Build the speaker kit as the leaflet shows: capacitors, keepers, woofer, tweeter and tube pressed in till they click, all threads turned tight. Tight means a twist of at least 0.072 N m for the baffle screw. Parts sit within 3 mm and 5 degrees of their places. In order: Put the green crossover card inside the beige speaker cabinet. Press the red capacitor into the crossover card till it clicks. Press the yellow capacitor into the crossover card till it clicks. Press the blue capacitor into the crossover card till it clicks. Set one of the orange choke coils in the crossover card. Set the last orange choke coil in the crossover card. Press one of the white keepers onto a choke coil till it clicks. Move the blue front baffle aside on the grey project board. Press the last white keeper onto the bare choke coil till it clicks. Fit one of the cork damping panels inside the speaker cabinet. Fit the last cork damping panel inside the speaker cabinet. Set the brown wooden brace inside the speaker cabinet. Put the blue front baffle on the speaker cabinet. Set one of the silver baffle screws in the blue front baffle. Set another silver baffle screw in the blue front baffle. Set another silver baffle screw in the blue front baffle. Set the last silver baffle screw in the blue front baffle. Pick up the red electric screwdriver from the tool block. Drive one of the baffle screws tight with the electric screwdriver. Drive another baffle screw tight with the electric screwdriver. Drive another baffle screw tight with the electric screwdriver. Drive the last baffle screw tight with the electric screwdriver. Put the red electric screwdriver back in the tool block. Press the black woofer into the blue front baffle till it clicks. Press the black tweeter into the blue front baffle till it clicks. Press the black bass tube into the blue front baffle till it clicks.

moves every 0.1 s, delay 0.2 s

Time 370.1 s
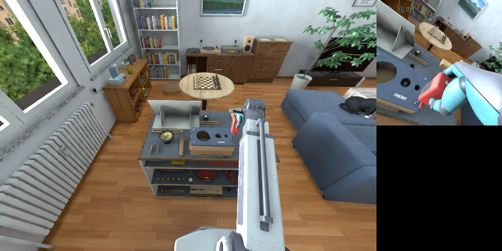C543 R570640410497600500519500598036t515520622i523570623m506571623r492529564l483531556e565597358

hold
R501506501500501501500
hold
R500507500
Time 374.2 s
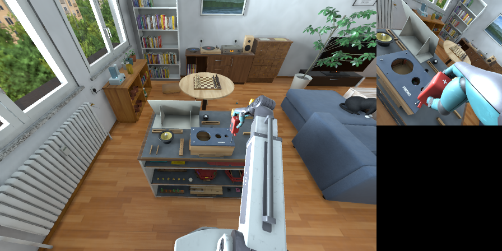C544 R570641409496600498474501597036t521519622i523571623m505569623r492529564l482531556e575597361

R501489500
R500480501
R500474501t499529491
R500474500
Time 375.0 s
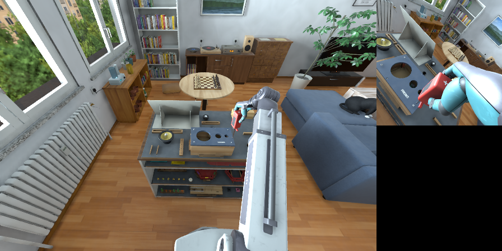C544 R570629409496600498474500597036t517519622i523570623m505570623r492529564l483531556e575588361

B501500500
B507499500
B517497500
B530494500
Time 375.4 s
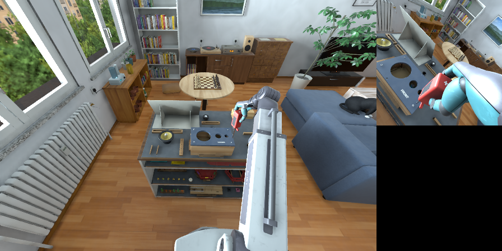C544 R570629409495600498474500597036t515519622i523570623m507571623r492529564l483531556e576588361

B541492500
B549491499
B555489499
Rt503529491 B557489500
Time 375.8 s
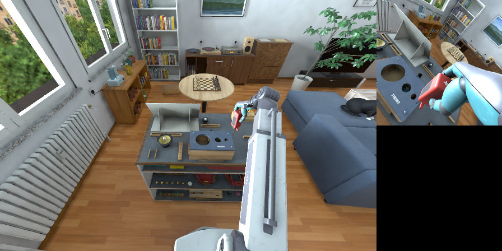C543 R574628405496600499475500597036t515519622i523570623m507571623r492529564l483531556e581586361

B557489500
B554490499
B548491500
B538493500
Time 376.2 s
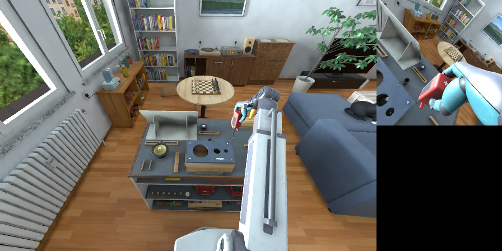C543 R572626408495600498475500597037t515519622i523570623m507571623r492529564l483531556e577584360

B527495500
B515497500
hold
hold
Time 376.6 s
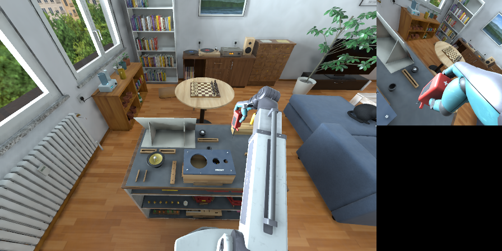C543 R573628406495600498473501596037t515519622i523570623m507571623r492529564l482531556e580586357

hold
hold
R501498502
R504489506500501500500
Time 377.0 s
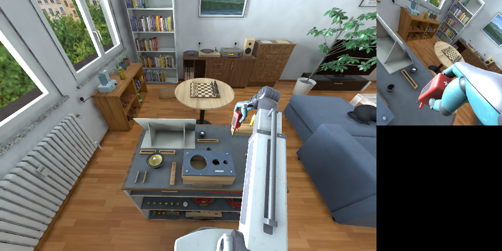C544 R574627402495600498475500597037t515519622i523570623m507571623r492529564l483531556e580585354

R509482513500502500500
R517491524500504500500
R524505534500506500500
R527513540500507501500
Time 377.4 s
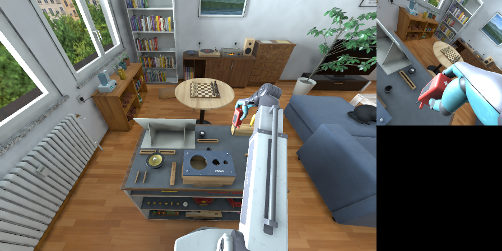C544 R576623404495600498476500597037t515519622i523570623m507571623r492529564l483531556e581582356

R527514541501508501500
R527514540501508500500t504529491i499486497
R527515540501507500500
R527515540501507500500
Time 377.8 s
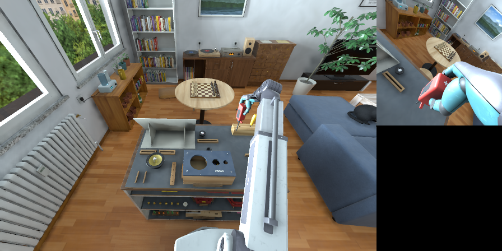C544 R586627420494600499486500599037t515519622i523570623m507571623r492529564l483531556e589585371

R527514540501508500500
R527514540501508500500
R527515540501507500500
R525517536501506500500
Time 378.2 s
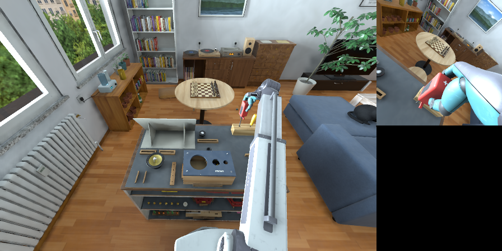C544 R598634437493600500496500600037t516519622i524570623m507571623r492529564l483531556e597590386

R520519529501506499500
R512520518
R505518508
R501510502501501500500
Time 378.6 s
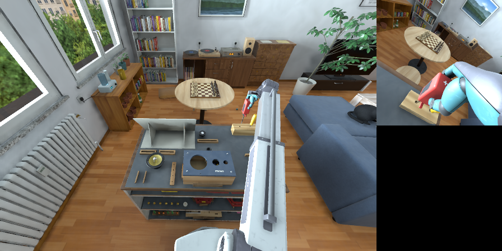C544 R608642452493600501506500600037t517519622i524570623m507571623r492529564l483531556e605596400

hold
hold
hold
R500499500
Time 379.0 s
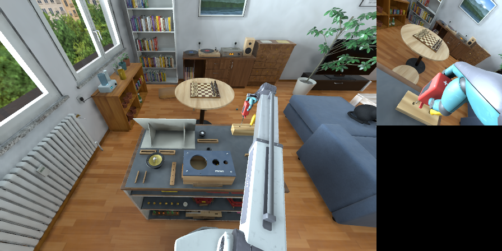C544 R610647454493600502508499600037t517519622i524570623m507571623r492529564l483531556e606601402

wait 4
R499500500
R498502500
R497503500
R497503499t501530491
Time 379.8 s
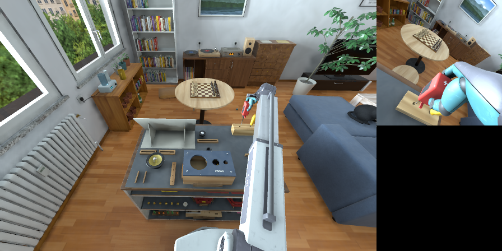C544 R609647454493600502508499600037t517519622i524570623m507571623r492529564l483531556e605601402

R497504499
R498504500
R499504500
R499503500
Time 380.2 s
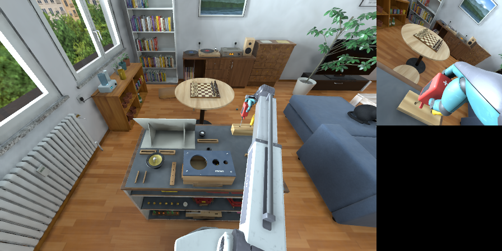C544 R608650454493600502508499600037t516519622i524570623m507571623r492529564l483531556e604603402

R500503500
R500504500
R500504500
R500503500
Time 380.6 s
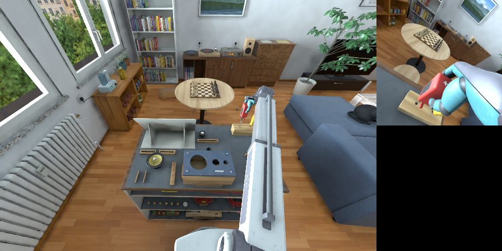C544 R608651454493600502508499600037t516519622i524570623m507571623r492529564l483531556e604605402

R500502500
hold
hold
Rt503530490m498484494
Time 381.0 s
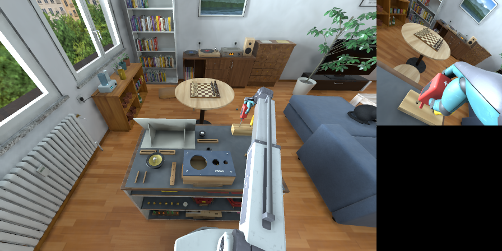C544 R608653454493600502508499600037t516519622i524570623m507571623r492529564l483531556e604606402

hold
hold
R502504500500499501500
R503511501
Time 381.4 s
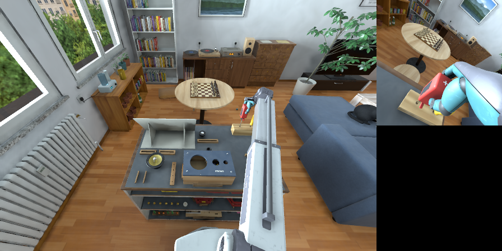C544 R608653454493600502508499600037t516519622i524570623m506571623r492529564l483531556e604607402

R503518501500499501500
R501520500
R500519500500500501500
R500516500
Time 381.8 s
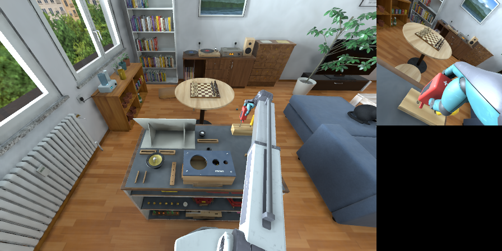C544 R609659454492600502506499600037t516519622i524570623m505571623r492529564l483531556e606611402

R500509500
R500502500
hold
hold
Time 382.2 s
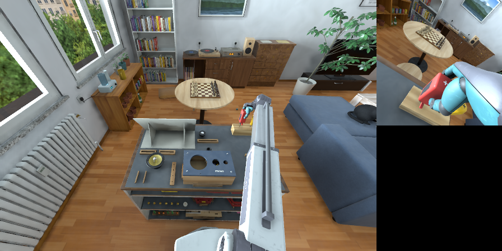C544 R609665454491600502507499600037t516519622i524570623m505571623r492529564l483531556e606617402

hold
hold
hold
R500498499
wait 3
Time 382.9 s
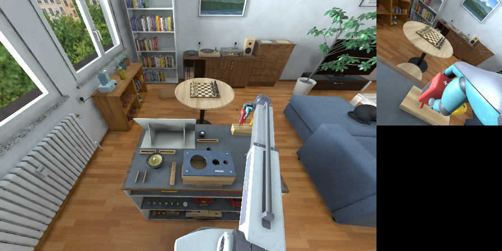C544 R609665454491600502507499600037t516519622i524570623m505571623r492529564l483531556e606617402

R500500500
R500502500
R500503500
R500503500t501530491
R500503500
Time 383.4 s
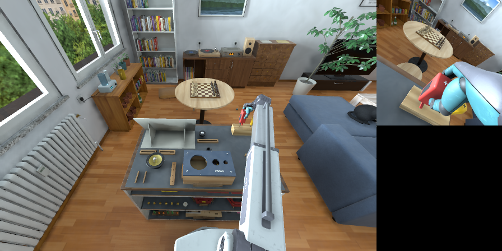C544 R609666454491600502507499600037t516519622i524570623m505571623r492529564l483531556e606617402

R500503500
R500502500
R500501500
hold
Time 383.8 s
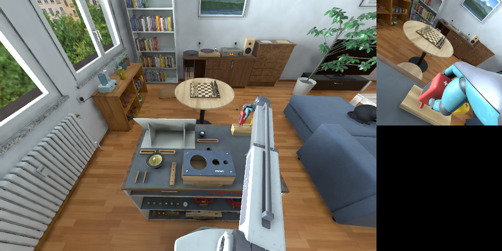C544 R609667454491600502507499600037t515519622i524570623m505571623r492529564l482531556e606619402

hold
R500499501t501516497i499493499m500492498
R500498501t500501500i500501500m500501500r500500501
R500497500t500499500r500500501
Rr500500499
R500497500i500501500m500500499r500500499
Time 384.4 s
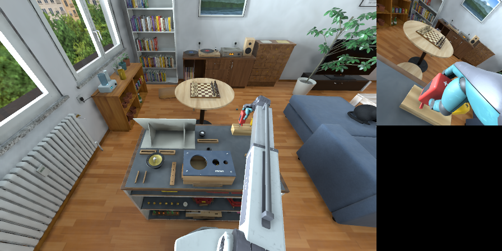C544 R609667454491600502507499600038t515518623i523570623m506572623r492529564l483531556e606619402

Rt500500499m500501500r499500500
Rt500496499i500505500m500505500r500500501l500500501
Rt500494499i500508500m500508500r499501505l500499505
Rt500493500i500511500m500510500r500501506l500500509
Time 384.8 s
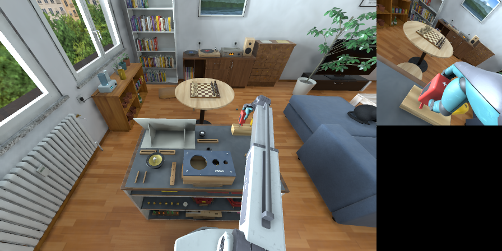C544 R609667454491600502507499600041t515516622i524572623m506573623r492529564l483531557e606618402

Ri500509500m501508500l500500508
Rr500501503l500501507
R500498500r499501503l500501506
R500492500r499501503l500502505
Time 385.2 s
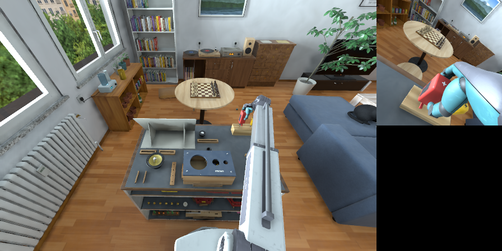C544 R609667454491600502507499600059t515510622i524583623m506583623r492530571l482531564e606618402

R501484500t500501500r499501503l501501502
R501478500r500500502l501501502
R500475500
R500472501r500500501
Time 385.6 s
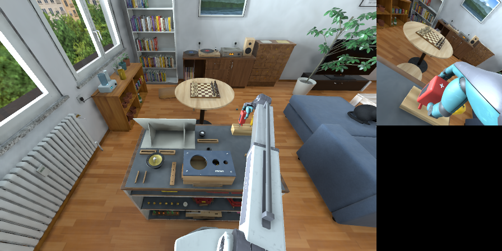C544 R609663454491600502507499600061t515509622i524585623m506585623r491532576l481532569e606615402

R500473501r500500501
R500483500t500499500
hold
hold
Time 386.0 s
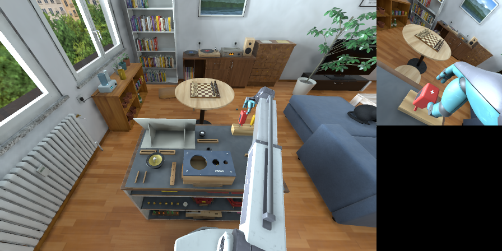C544 R609652454492600502506499600060t515510622i524585623m506585623r491532578l482532570e606605402

hold
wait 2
R500501501
hold
hold
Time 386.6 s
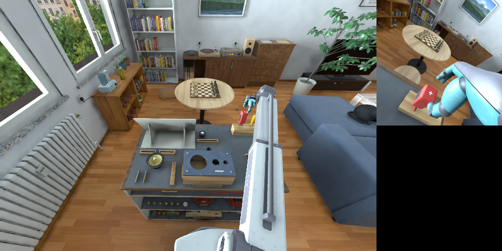C544 R609650454491600502506499600061t515509622i524585623m506585623r491532578l482532570e606604402

hold
Ri500501500
Rt500496501i498506499m499489497
Rt500489501i495512498m498470488
Rt500484500i494515496m499458473
Rt500485499i494512496m501467472
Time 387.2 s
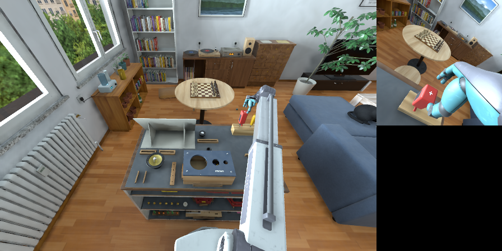C544 R609650454491600502506499600062t515507623i523589623m506579622r491532578l482532570e606604402

Rm501483482
Rm501494492
Rm500496493
hold
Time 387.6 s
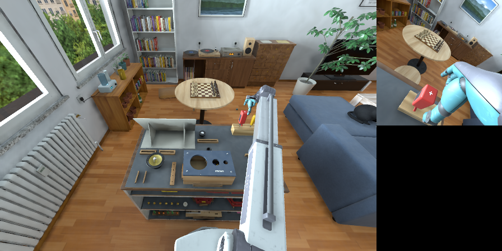C544 R609650454491600502506499600066t515491622i516603619m506539593r491532578l482532570e606604402

R497495497t500504500i500497501
R490485492499501499500t501508500i500494502
R479486484499502498500t500510500i499491502
R467499476500504498500t500511500i499490502
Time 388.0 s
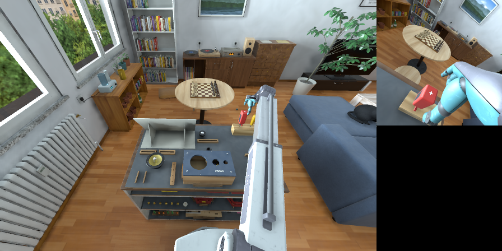C544 R608649453491600501507499600062t515492622i516602619m506536587r491532578l482532570e606604401

R460511470500505498500t500511500i500491502
R458514468499504497500t500511500
R458513468499504497500t500510500i500494501
R457513469499505498500t500507500i500493501
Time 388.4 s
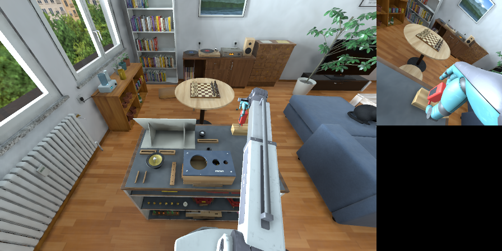C544 R594649442495600502513499599043t515506622i515590622m506536587r491532578l482532570e591603391

R458513470499505498500t500506500i500491501
R457513470499504497500t500504500i500493500
R457512471499504497500t500504500i500497500
R456512472499505498500t500504500i500498500
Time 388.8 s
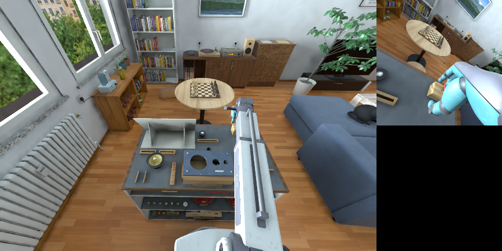C544 R575655429499600501520499598029t515515622i515581623m506536587r491532578l482532570e572608377

R455512473498505498500t500499500i500497500
R455511473498505497500t500499500
R455510474499505497500t500501500
R454511475499505498500t500504499i500496500m500500499
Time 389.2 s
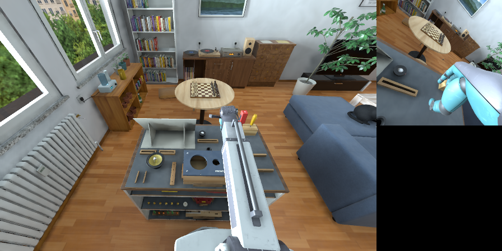C544 R556660416503600500527499596024t515518622i516577623m506536587r491532578l482532570e552612365

R453511476498505498500t501517496i501483498m501499497r500499496l501500498
R453511477498505498500t500501500i499500500m501500500r500499500l500500501
R453511478498505498500
R453511479498505497500r500500501
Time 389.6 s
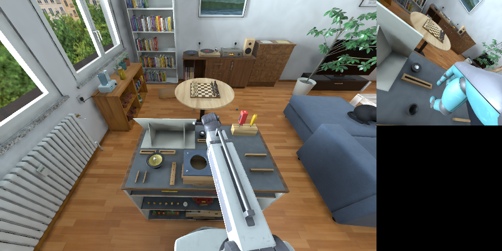C544 R536665405507600498534499594010t516527620i516567622m506536585r491531577l482532569e532616355

R452511480498505497500
R451511481498505498500
R452511482498505498500t500499500
R451511483498505498500
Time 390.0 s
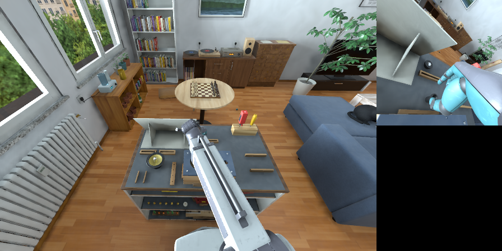C544 R515670396512599496542499591021t515520622i515575623m507536587r491531578l481532571e512620348

R450511485498505498500
R450512486498506498500
R450512487498506498500
R450511488497505498500
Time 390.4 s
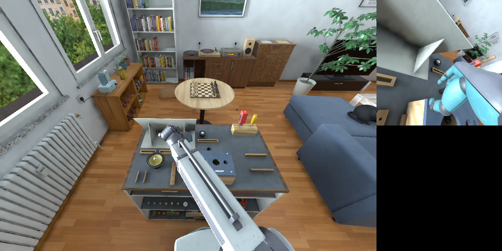C544 R493674388515599493549499587021t515520622i515575623m507536587r491531578l481532571e492624344

R450511490497505498500
R449512491498505498500
R449512491498505498500
R452511492497505499500
